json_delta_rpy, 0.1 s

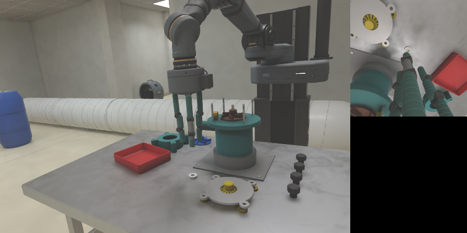R 659 -125 883, 0 0 -100, 89 -45 0, 41. Camera 1204 192 1104, -81 -54 -23, -54 84 -9

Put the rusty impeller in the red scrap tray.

{"arm": {"position": {"x": -5.5, "y": 3.1, "z": 25.1}, "rotation": {"roll": -0.1, "pitch": 0.1, "yaw": -0.9}}}
